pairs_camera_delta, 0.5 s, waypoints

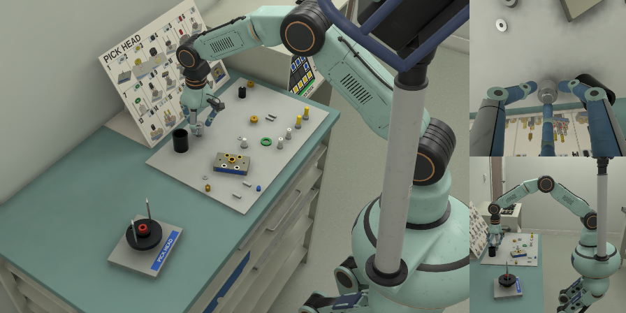R -108 -95 1504, -1 71 70, -95 22 -24, 40, tips 0 -28 146, 24 14 146, -24 14 146. Base. Camera 1041, 1 -71 -70

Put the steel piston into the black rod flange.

position x=+0 y=+0 z=+1 grip=-9 thumb thumb_x=+0 thumb_y=+4 thumb_z=+1 index index_x=-4 index_y=-2 index_z=+0 middle middle_x=+4 middle_y=-2 middle_z=+0 | base forward=+0 left=+0 turn_left=+0.0
